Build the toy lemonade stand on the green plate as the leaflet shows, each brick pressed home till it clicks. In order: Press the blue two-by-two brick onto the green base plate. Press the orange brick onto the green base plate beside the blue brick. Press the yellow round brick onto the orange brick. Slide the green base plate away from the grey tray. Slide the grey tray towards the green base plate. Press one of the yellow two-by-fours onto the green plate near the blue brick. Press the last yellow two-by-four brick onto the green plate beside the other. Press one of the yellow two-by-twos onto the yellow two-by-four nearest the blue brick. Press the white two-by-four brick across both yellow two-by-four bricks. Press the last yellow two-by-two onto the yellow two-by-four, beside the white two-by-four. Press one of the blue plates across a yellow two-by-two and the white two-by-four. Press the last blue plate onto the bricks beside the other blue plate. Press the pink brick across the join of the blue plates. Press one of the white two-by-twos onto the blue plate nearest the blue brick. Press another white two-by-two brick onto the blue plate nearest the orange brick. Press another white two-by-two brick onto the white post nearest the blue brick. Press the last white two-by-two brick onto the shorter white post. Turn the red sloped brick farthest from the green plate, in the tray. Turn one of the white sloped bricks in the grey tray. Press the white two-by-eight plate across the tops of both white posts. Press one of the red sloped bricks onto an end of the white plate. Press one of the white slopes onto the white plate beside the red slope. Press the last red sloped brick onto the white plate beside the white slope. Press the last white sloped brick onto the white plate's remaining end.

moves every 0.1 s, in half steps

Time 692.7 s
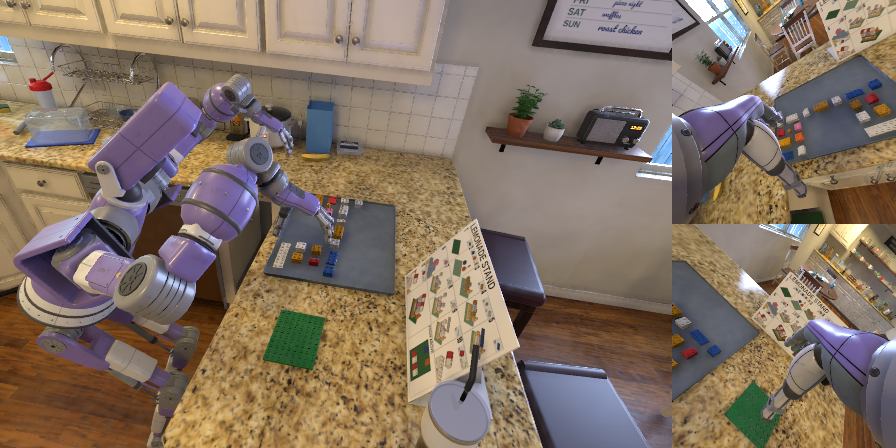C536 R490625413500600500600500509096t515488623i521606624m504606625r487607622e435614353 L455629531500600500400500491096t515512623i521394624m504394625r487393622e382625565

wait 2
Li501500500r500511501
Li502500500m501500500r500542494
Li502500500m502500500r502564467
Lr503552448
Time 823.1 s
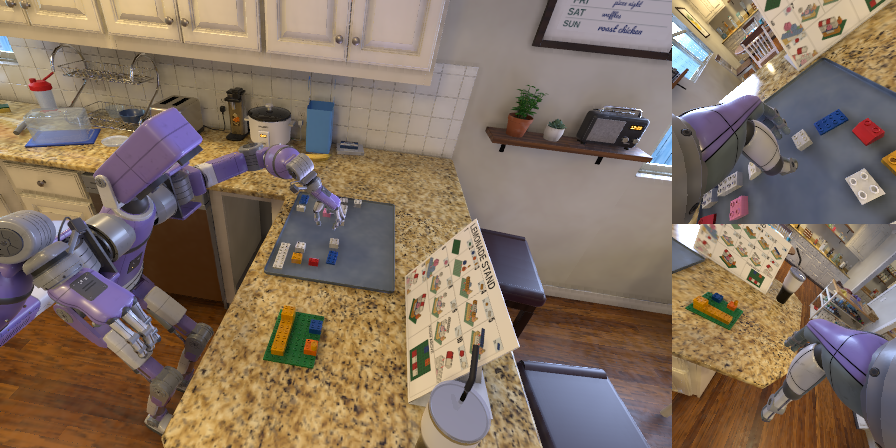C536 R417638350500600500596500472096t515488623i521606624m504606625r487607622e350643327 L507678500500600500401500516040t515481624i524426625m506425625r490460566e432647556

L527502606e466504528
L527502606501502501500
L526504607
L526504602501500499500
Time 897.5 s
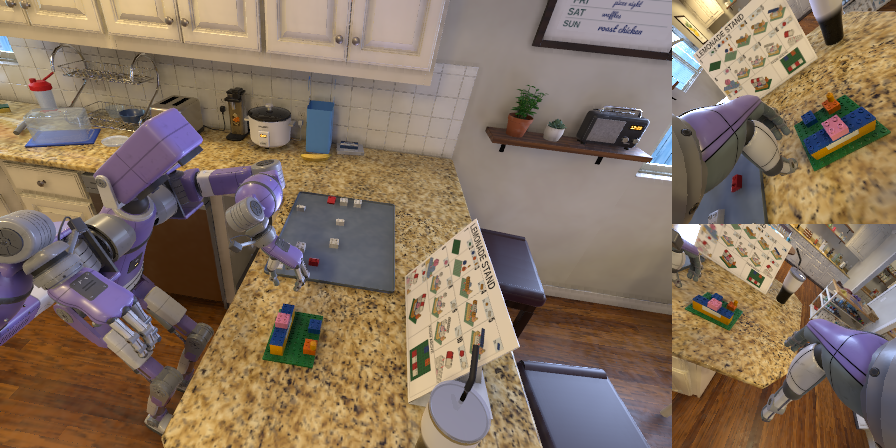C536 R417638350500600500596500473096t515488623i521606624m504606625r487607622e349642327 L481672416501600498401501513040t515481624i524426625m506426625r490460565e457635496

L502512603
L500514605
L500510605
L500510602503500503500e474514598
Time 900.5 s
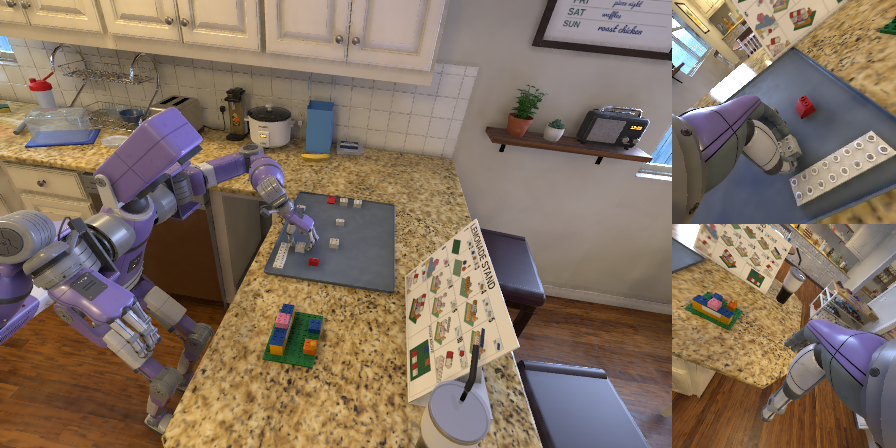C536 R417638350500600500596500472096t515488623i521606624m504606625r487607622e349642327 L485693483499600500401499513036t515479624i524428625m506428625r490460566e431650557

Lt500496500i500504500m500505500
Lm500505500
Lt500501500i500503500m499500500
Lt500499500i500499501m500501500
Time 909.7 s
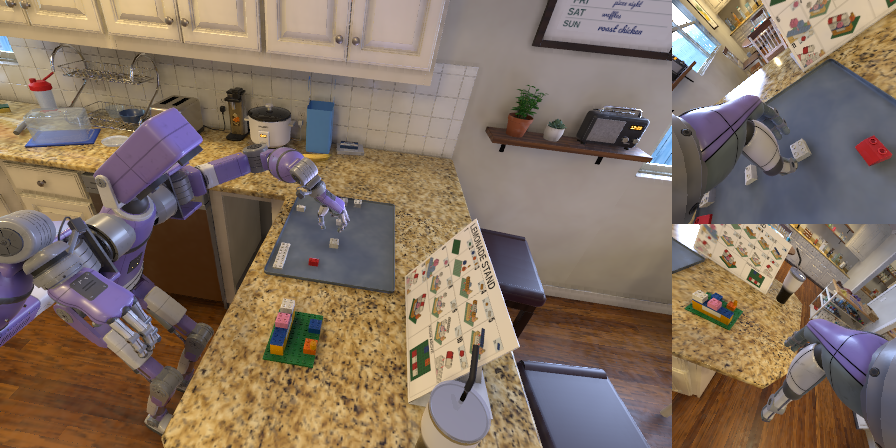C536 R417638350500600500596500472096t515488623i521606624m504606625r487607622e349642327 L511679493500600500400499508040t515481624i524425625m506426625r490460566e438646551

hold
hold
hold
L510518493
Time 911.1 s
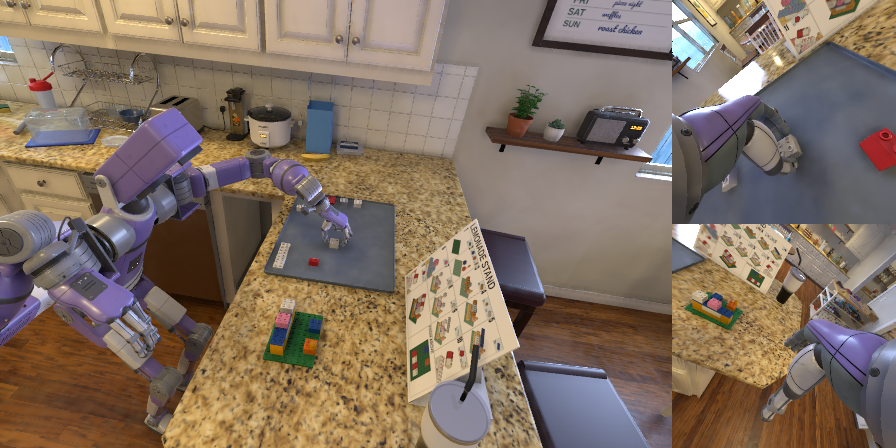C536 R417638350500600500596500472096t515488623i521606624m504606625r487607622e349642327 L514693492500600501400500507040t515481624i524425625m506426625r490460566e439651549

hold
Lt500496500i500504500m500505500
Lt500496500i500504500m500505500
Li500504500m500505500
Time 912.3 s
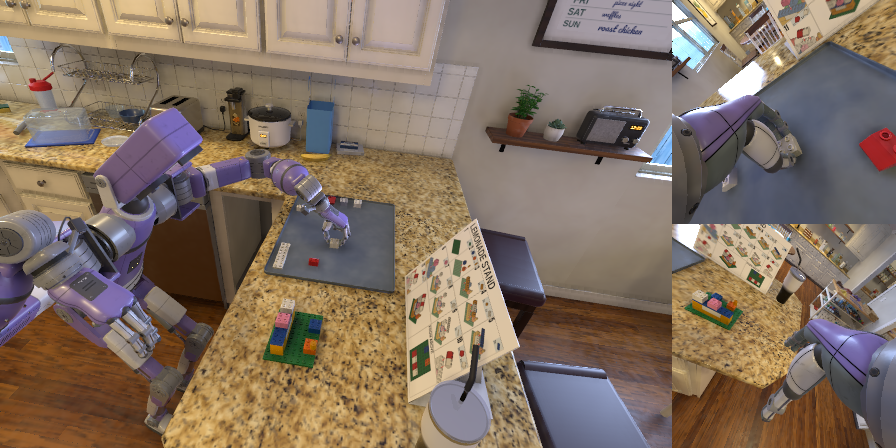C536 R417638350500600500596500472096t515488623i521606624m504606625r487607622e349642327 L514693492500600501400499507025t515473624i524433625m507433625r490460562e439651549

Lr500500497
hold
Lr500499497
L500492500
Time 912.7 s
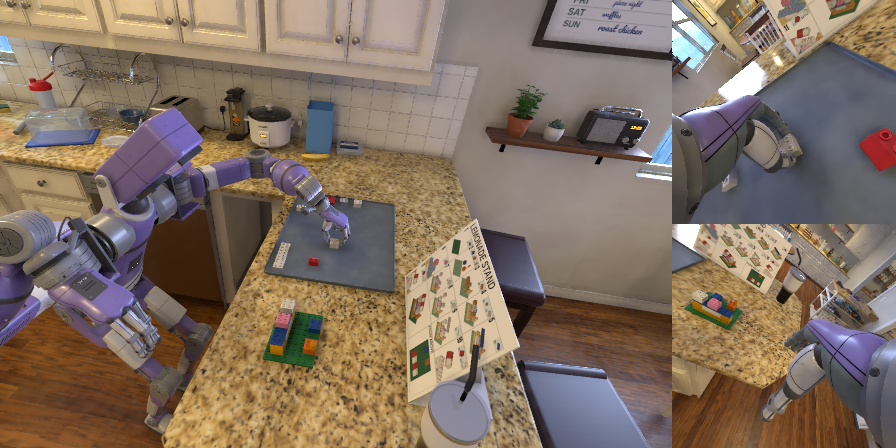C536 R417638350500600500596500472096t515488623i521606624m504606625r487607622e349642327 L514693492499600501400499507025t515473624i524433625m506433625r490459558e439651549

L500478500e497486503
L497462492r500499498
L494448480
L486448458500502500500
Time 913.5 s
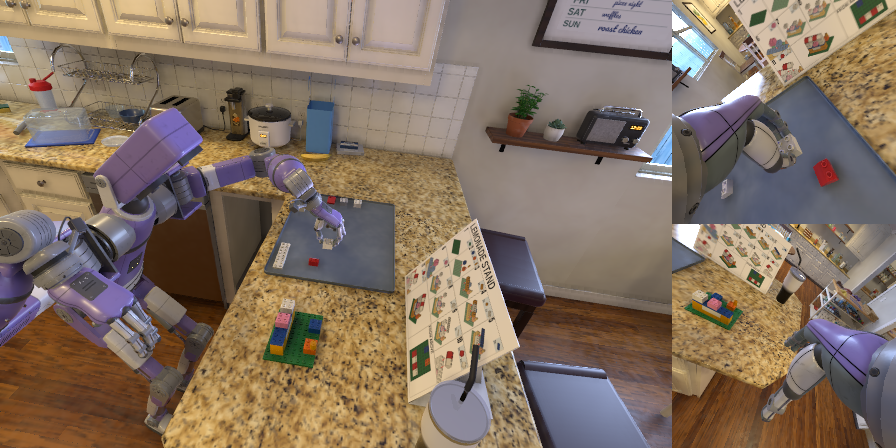C536 R417638350500600500596500472096t515488623i521606624m504606625r487607622e349642327 L507678470500600500400500509025t515473624i524433625m506433625r490458556e446644539

L468486401e534484438
L468486404e531484435
L468486401500502500500e529482428
L468486401e527480422
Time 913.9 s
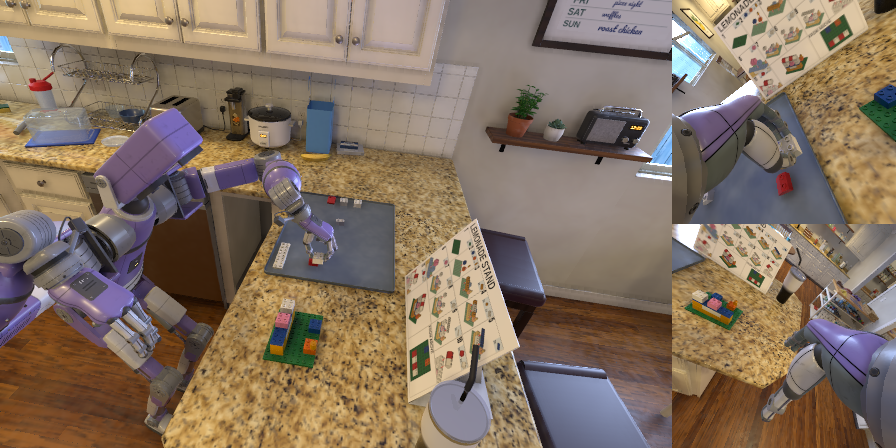C536 R417638350500600500596500472096t515488623i521606624m504606625r487607622e350643327 L500675448501600500401501510025t515473624i524433625m506433625r490458556e453641525

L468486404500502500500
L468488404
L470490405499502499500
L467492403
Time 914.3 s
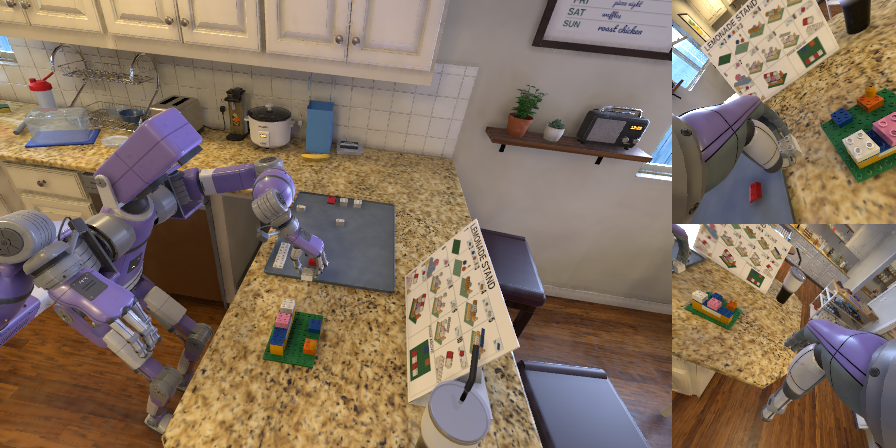C536 R417638350500600500596500472096t515488623i521606624m504606625r487607622e349642327 L493672427501600500401501511025t515473624i524433625m506433625r490458556e457638507

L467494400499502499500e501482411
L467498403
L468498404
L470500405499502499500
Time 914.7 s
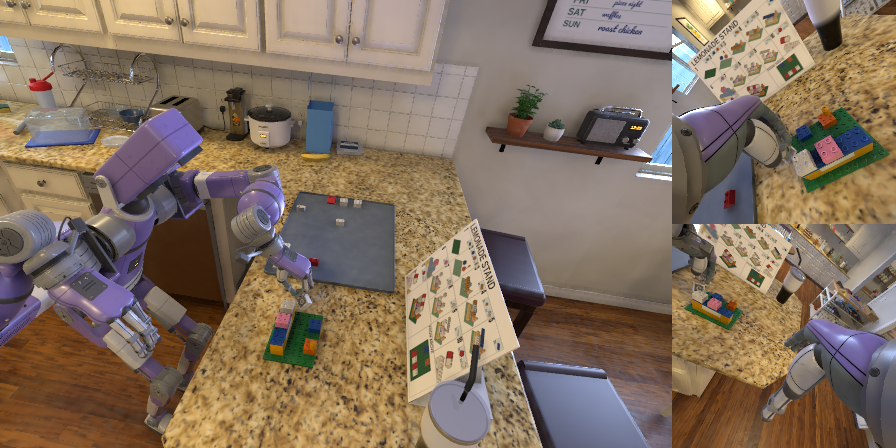C536 R417638350500600500596500472096t515488623i521606624m504606625r487607622e350643327 L486671405501600499401501512000t517450616i523444622m506448620r490458556e457635486

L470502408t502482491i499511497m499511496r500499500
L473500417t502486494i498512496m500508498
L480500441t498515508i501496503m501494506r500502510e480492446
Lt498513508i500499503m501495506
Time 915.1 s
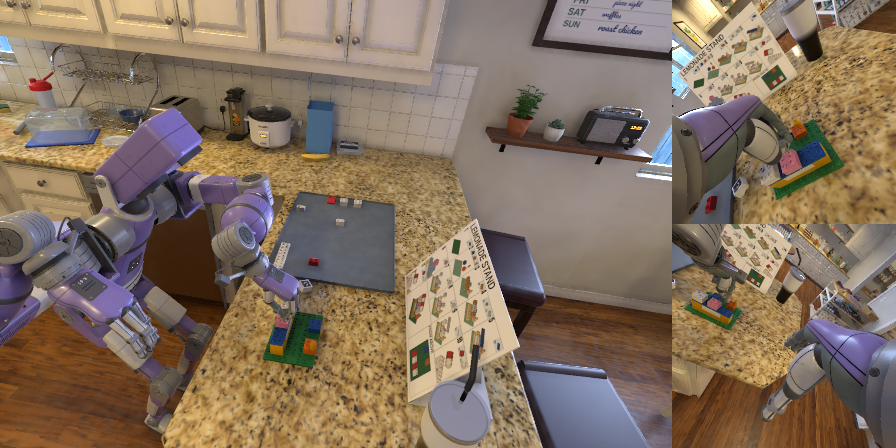C536 R417638349500600500596500472096t515488623i521606624m504606625r487607622e349642327 L481671390502600499401502513000t517452620i523442625m506449622r490459561e452634469

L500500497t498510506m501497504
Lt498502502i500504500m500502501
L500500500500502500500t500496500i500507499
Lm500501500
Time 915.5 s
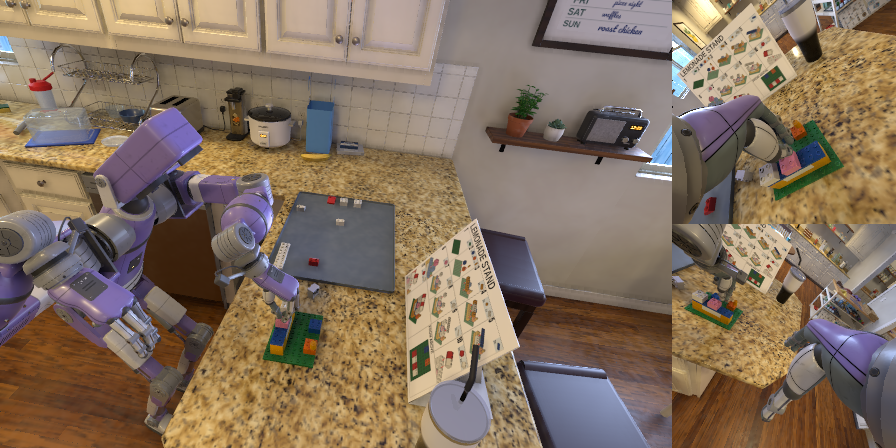C536 R417638349500600500596500472096t515488623i521606624m504606625r487607622e349642327 L481672390502600499401502514000t515459624i524446625m506448625r490460566e452634469

Lt502485494i498508497m499507496r500500499
Lt502482493i498507497m500506497r500500498
Lt501493497i500496501m499507493
Lt500517503i501477504m499513480
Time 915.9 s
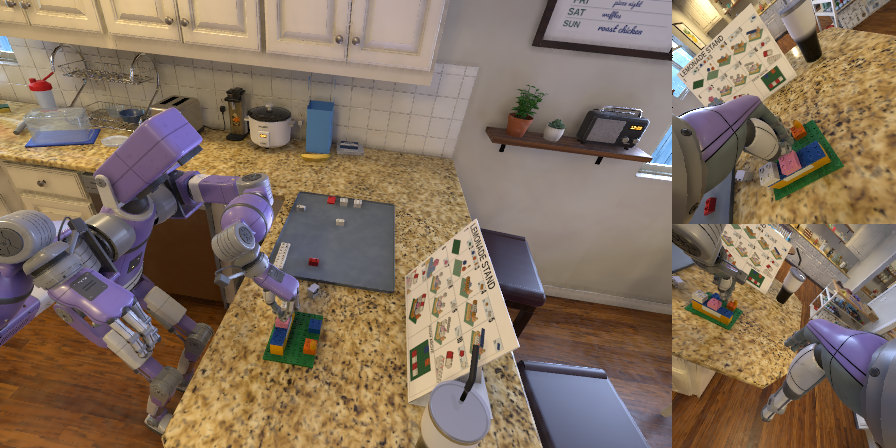C536 R417638350500600500596500472096t515488623i521606624m504606625r487607622e349642327 L481672390502600499401502514000t516456623i523445626m506450623r490460564e452634469

Lt498541503i496459502m499512464r500500501
Lt497546502i493456498m500504459r500500502
Lt500539498i494470496m501495470
Lt501523496i495484496
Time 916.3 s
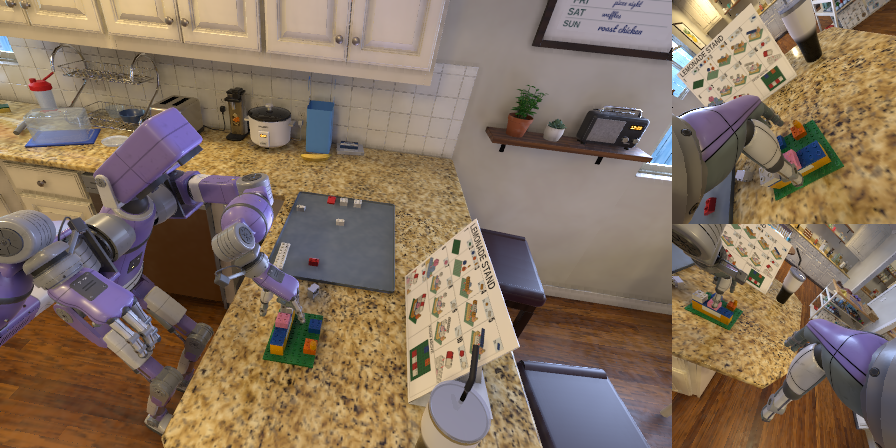C536 R417638350500600500596500472096t515488623i521606624m504606625r487607622e349642327 L481672390502600499401502514061t515504625i518398625m506457576r490460566e452634469

Lt501512497
hold
L501500501499498499500t500495501i499503501
L504498516494490497500t500489501i499508501
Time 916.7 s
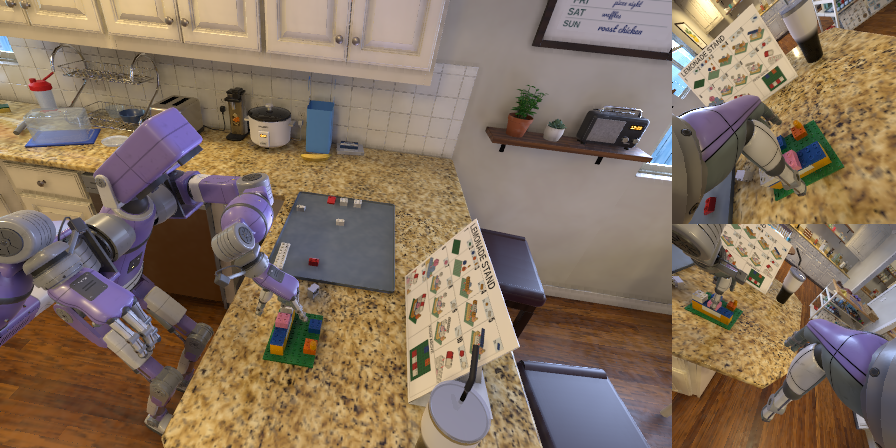C536 R417638350500600500596500472096t515488623i521606624m504606625r487607622e349642327 L481672391503600498401503512067t515508624i515397625m506456574r490460566e452634469

L509498531487482496500t500488501i500512501
L516496541482476493500t500489500i500512500
L517496545480474492500t500489500i500511500
L514496545480472492500t500489500i500512500
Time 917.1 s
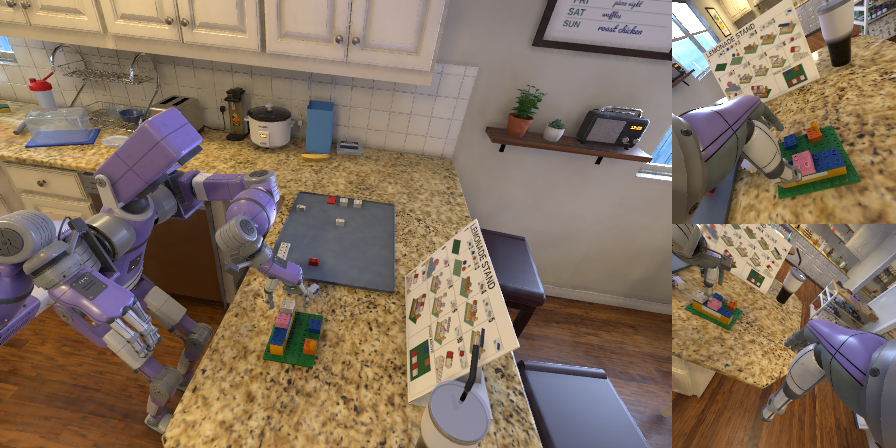C536 R417638350500600500596500473096t515488623i521606624m504606625r487607622e349642327 L485671399509598486401508493044t515493625i515413625m506456574r490460566e455636478

L514498545480472492500t500488500i500512500
L516498547480472492500t500496500i500503500e509506542
L516498544480472492500t501484498i501515498m500500498r500500498e506500542
L516496544480472492500t500499500i500503500m501500500r500501500e506508537
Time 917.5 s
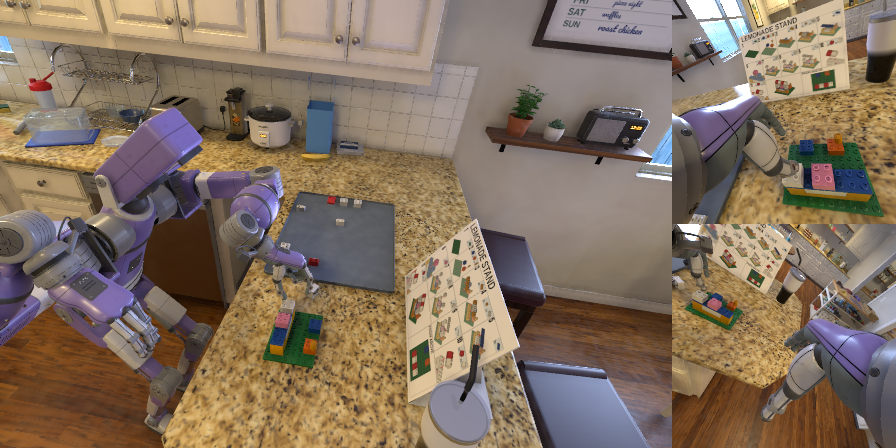C536 R417638350500600500596500473096t515488623i521606624m504606625r487607622e349642327 L488670409521594473405512470024t516480624i516426625m506456573r490460565e457637488

L514496545482472493500t500498500m500500501r500500501e506514537
L514498545482472493500r500500501e504512535
L514498545480472492500e503510534
L514500542480474492500e503510534
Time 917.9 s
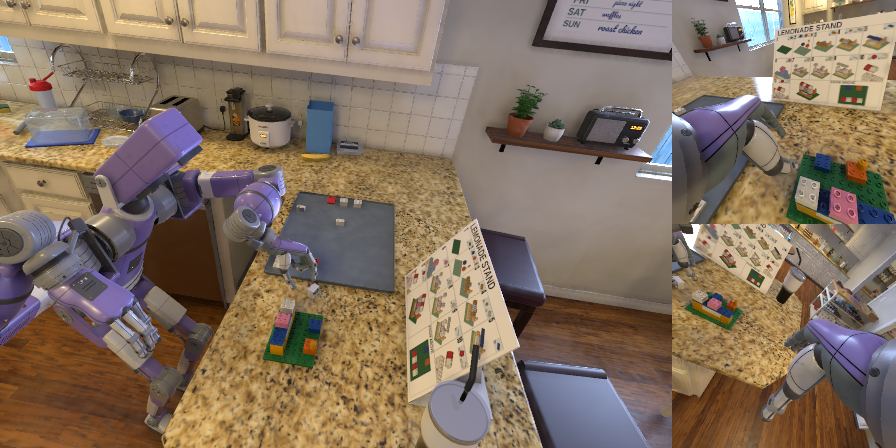C536 R417638350500600500596500472096t515488623i521606624m504606625r487607622e349642327 L492669417531589466413512452027t515482624i515424625m506456574r490460566e458640496

L514498542480474492500
L514498545480472492500
L516500544480472492500
L516504541480472492500
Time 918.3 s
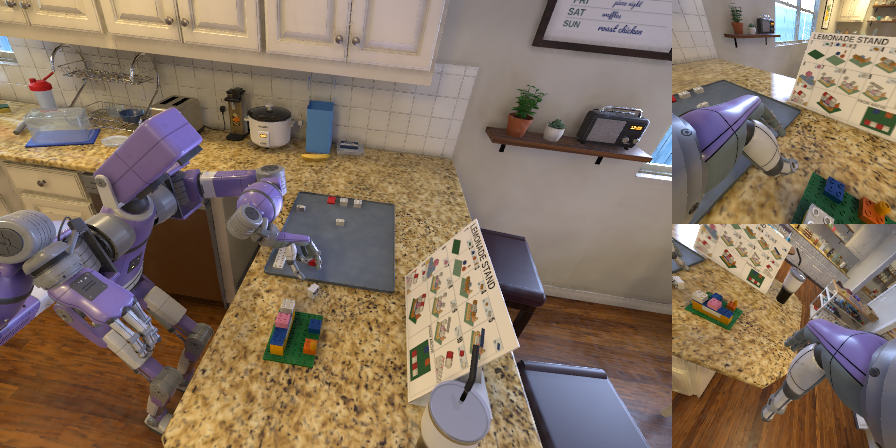C536 R417638350500600500596500472096t515488623i521606624m504606625r487607622e349642327 L496668428546579460428507431027t515482624i515424625m506456575r490460566e458643502

L513512538480472492500
L509528528482472493500
L504544518483476494500e501528501
L501558507490486496500e501530501
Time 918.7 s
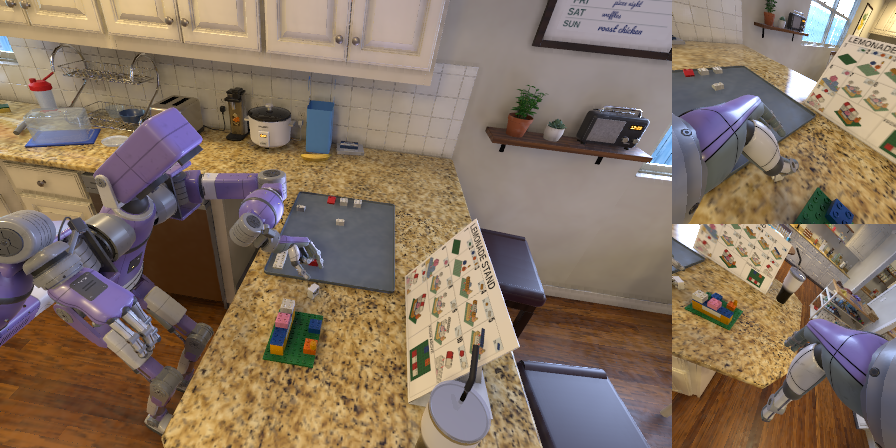C536 R417638350500600500596500472096t515488623i521606624m504606625r487607622e349642327 L498675433557571459442500419027t515482624i515424625m506456575r490460566e459649505

L501564501e500532500
L499556499
L499542499
L500524500
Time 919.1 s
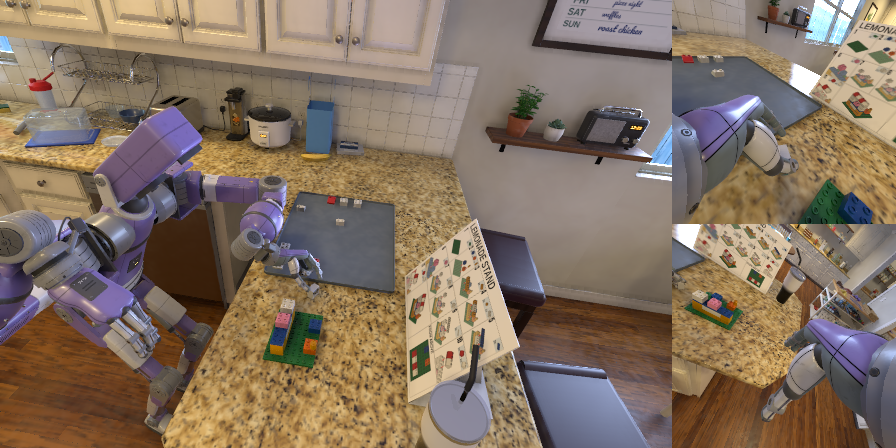C536 R417638350500600500596500472096t515488623i521606624m504606625r487607622e349642327 L498686433558571459443500418027t515482624i515424625m506456575r490460566e459655505

L500508500
hold
hold
L500516500
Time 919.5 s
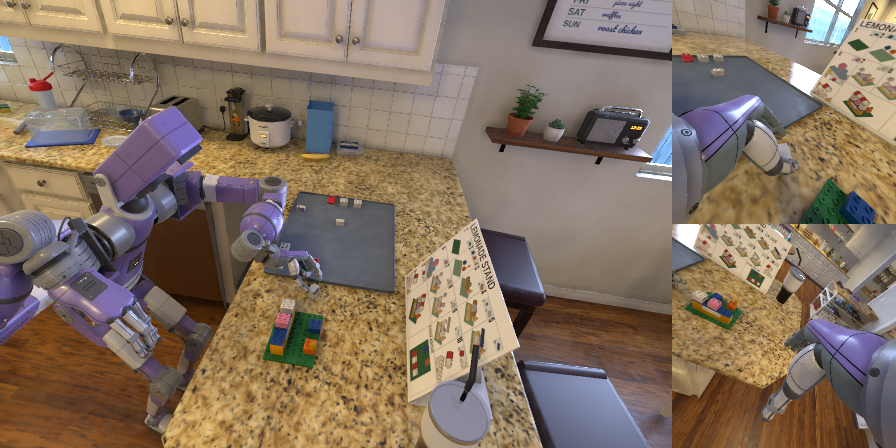C536 R417638350500600500596500472096t515488623i521606624m504606625r487607622e349642327 L498687433558571459442500418027t515482624i515424625m506456575r490460566e459656505

L499532501
L499534501
L499526501
L499514501
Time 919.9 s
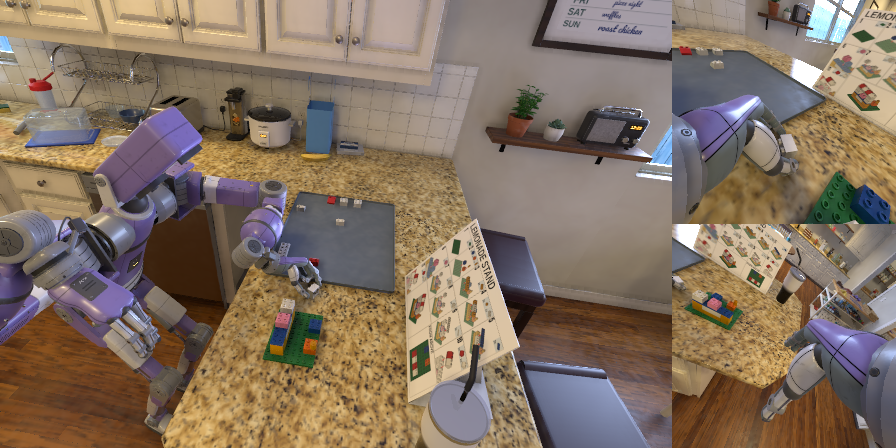C536 R417638350500600500596500472096t515488623i521606624m504606625r487607622e349642327 L498693433558571459442500418027t515482624i515424625m506456575r490460566e458660505

hold
hold
Lt500494500i500505500
hold
Lt500494500i500505500
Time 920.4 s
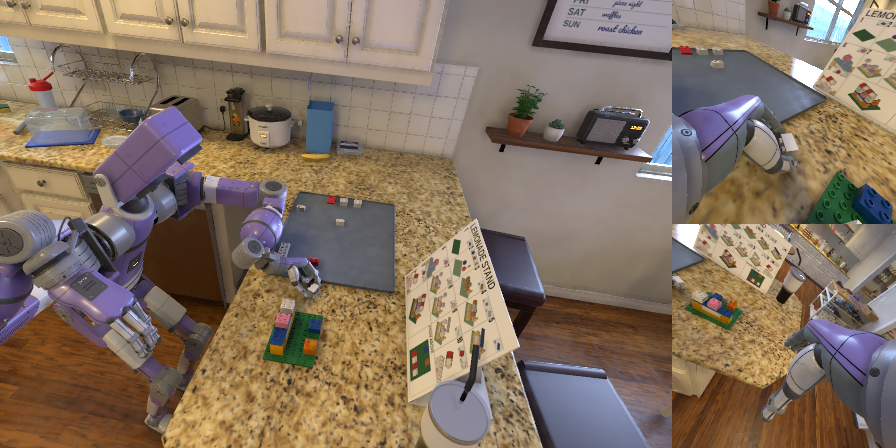C536 R417638350500600500596500472096t515488623i521606624m504606625r487607622e349642327 L498694433558571459442500418020t515477625i515428626m506456574r490460566e458660505

Lt500495500i500505500
Lt500496500i500505500
Lt500496500i500505500
Lt500497499i500504499
Lt500492498i501509498m500500497r500500498
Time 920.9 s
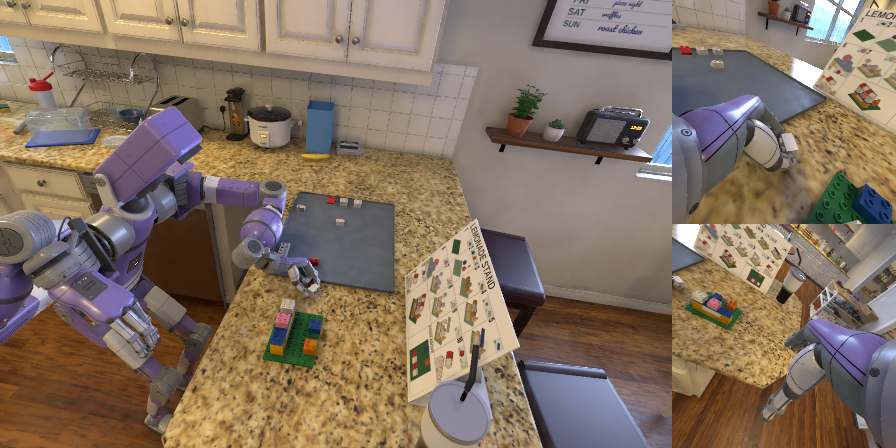C536 R417638350500600500596500472096t515488623i521606624m504606625r487607622e349642327 L498694433558571459442500418016t515474625i515431626m506456574r490460566e458660505

Lt501487496i502514496r500500497
Lt501486496m500500497r500500497
Lt501485496i501515496m500500497r500500497
Li501514496m500500497r500500497
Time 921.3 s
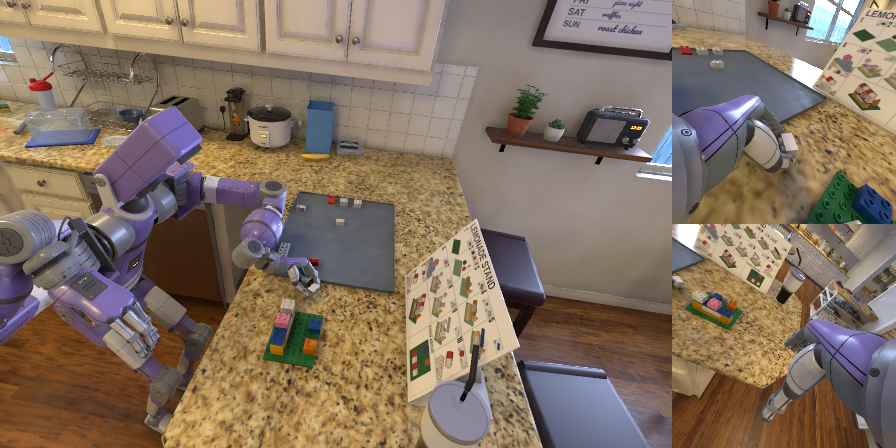C536 R417638350500600500596500472096t515488623i521606624m504606625r487607622e349642327 L498694433558571459442500418014t515473624i515432625m506456570r490460562e458660505

Lm500500497r500500497
Lm500500497r500500497
hold
Lm500500497r500499497
hold
Lm500500497
L500492500m500499498r500499499e501490499
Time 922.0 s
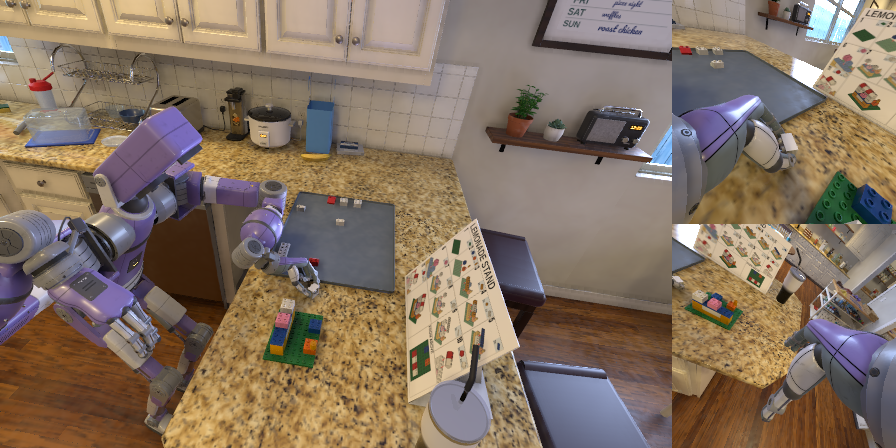C536 R417638350500600500596500472096t515488623i521606624m504606625r487607622e349642327 L498694433558571459442500418014t515473624i515432625m506456565r490459557e458660505

L500478500e503482500
L500464500503502503500e503474500
L501452499506504506500
L503448500513504510500
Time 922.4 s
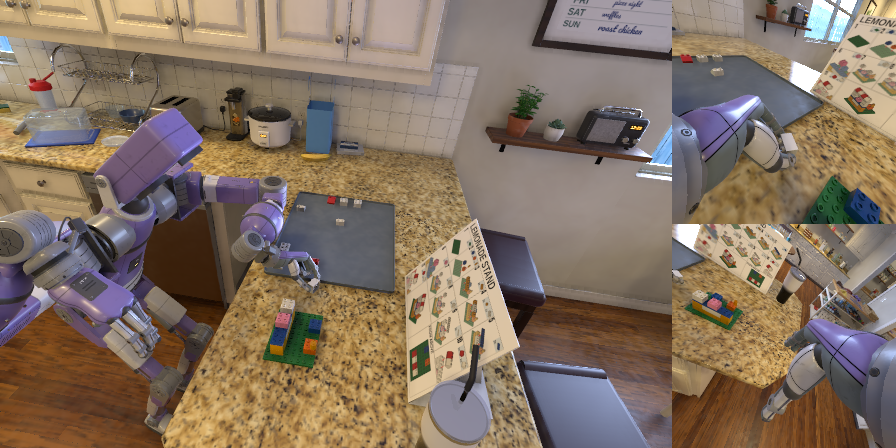C536 R417638350500600500596500473096t515488623i521606624m504606625r487607622e350643327 L498687433556573460441501419015t515473624i515432625m506455563r490458556e459655505

L506456503521508515500
L510468507527510521500
L516478513527510521500e499460493
L520482517527510521500e496446499
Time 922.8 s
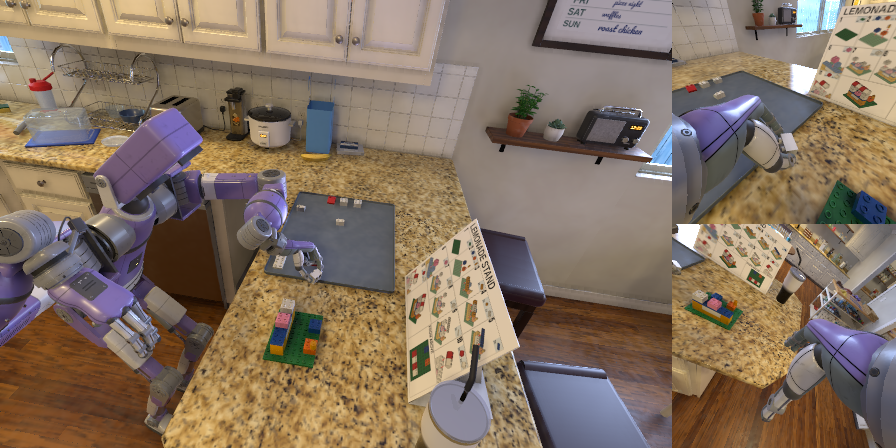C536 R417638350500600500596500472096t515488623i521606624m504606625r487607622e349643327 L499680435543586471436507424015t515473624i515432625m506455563r490458556e459647504

Re497500500 L520488520527512521500e493440499
L520492523528512522500e490438496
L521496524530510521500e490446487
L523496523528510520500
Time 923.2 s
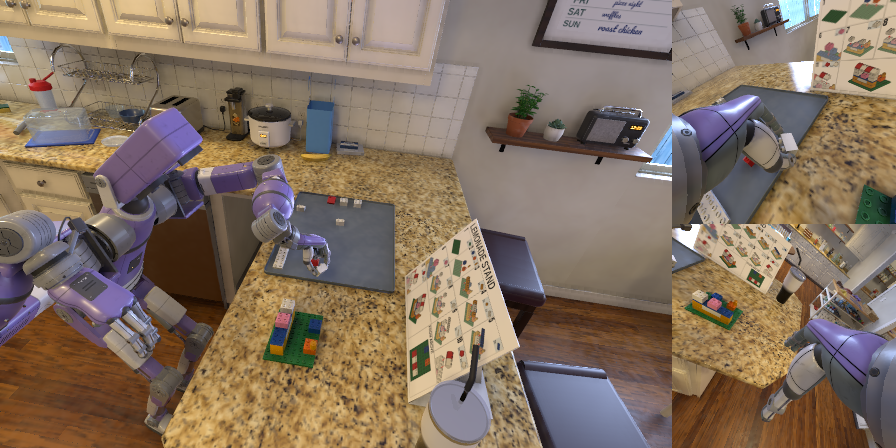C536 R417638350500600500596500472096t515488623i521606624m504606625r487607622e349642327 L503678441526596489428511432015t515473624i515432625m506455563r490458556e457634502

L521498521527510521500
L521498521527510521500
L521500521527510521500
L521500521530512521500
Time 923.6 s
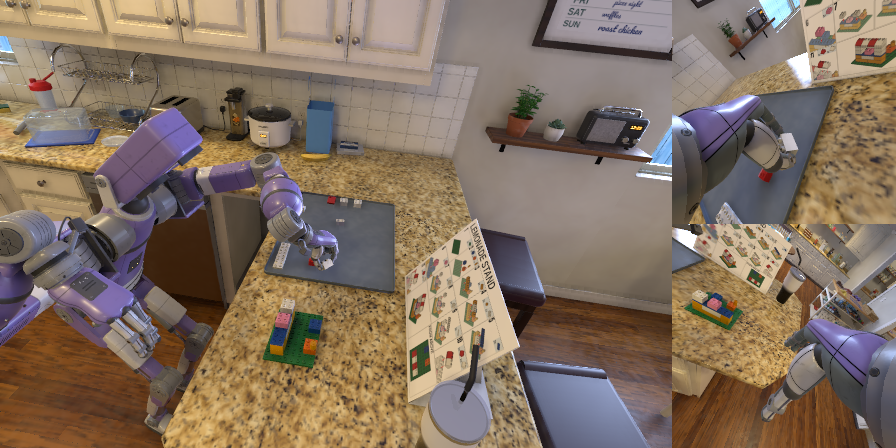C536 R417638350500600500596500472096t515488623i521606624m504606625r487607622e349642327 L507678446510599508421512440015t515473624i515432625m506455563r490458556e457632498

L520500520530512521500
L521500521527510521500
L521502521527510521500
L520508520528510520500
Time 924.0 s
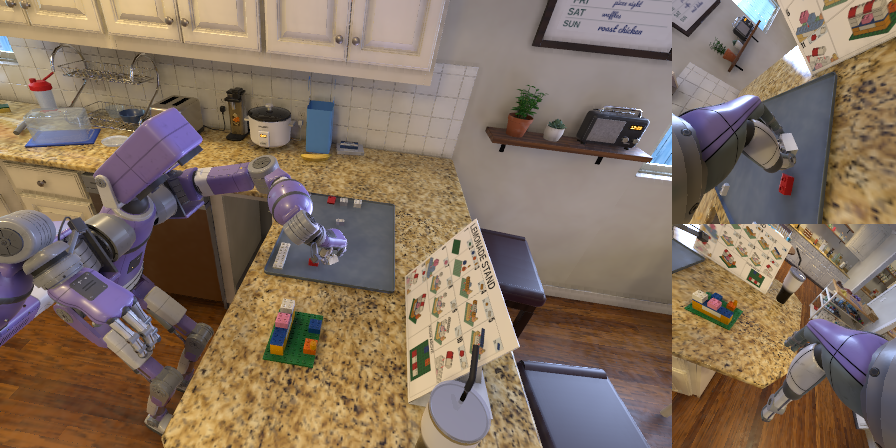C536 R417638350500600500596500472096t515488623i521606624m504606625r487607622e349642327 L511678452494596529414510449015t515473624i515432625m506455563r490458556e456632492

L517516517528512520500
L514522514528512520500
L511528508528510520500
L507532501527510521500
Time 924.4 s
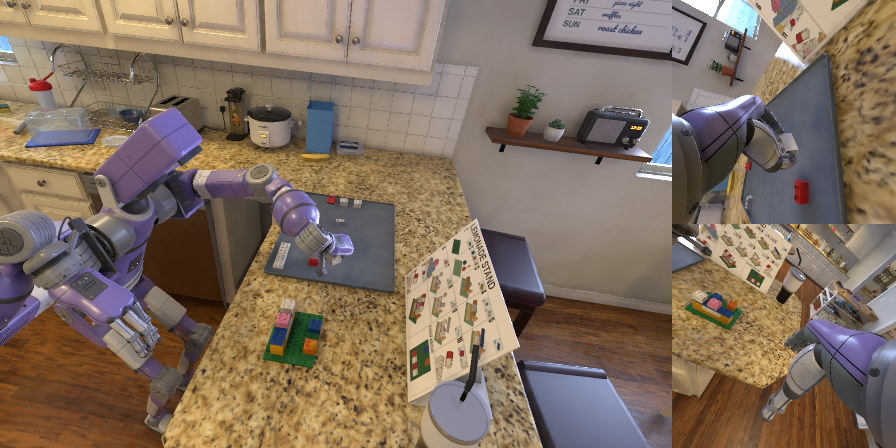C536 R417638350500600500596500472096t515488623i521606624m504606625r487607622e349642327 L514682456483585549409506458015t515473624i515432625m506455563r490458556e456636483

L504534499527512521500
L501536499524510518500
L501538499518506513500e491526463
L501536499513504507500
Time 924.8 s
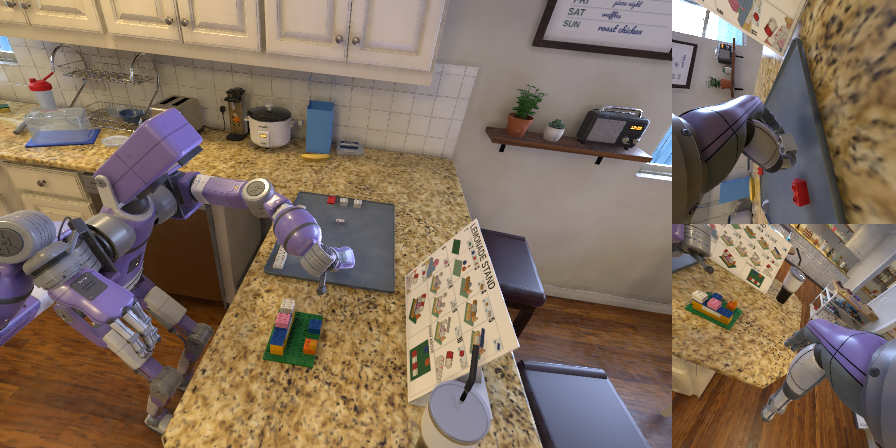C536 R417638350500600500596500472096t515488623i521606624m504606625r487607622e349643327 L515689456476573564406500465015t515473624i515432625m506455563r490458556e455642473

L500530497
L500520500500502500500
hold
L500502500
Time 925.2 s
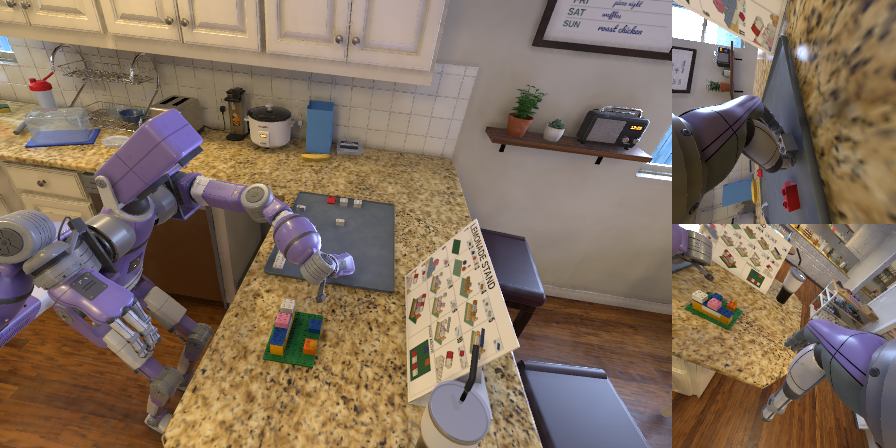C536 R417638350500600500596500473096t515488623i521606624m504606625r487607622e350643327 L515694456476570567406500466015t515473624i515432625m506455563r490458556e455645472

hold
hold
Lt500493499i501507499
Lt499500500i500501500
Lt500501500i500499500
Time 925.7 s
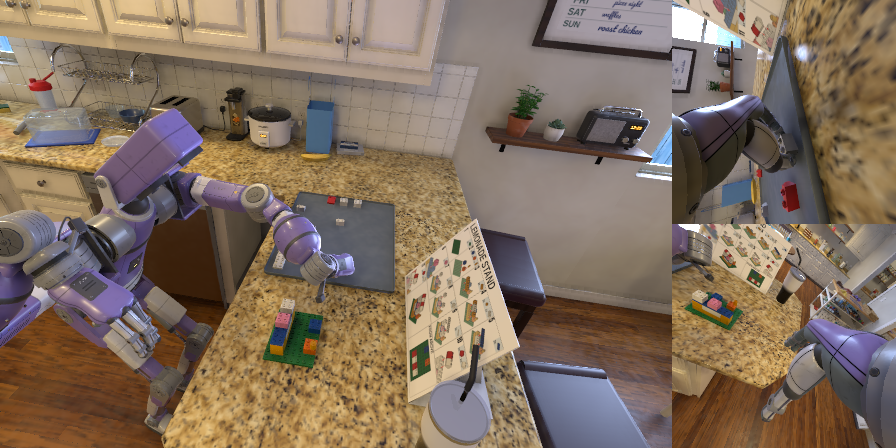C536 R417638350500600500596500472096t515488623i521606624m504606625r487607622e350643327 L515694456476571567406500466015t515474624i515432625m506455563r490458556e455645472

Lt500501500i500499500
Lt500502500i500498500
Lt500502500i500497500
Lt500509500i500492500m500501504r500501504
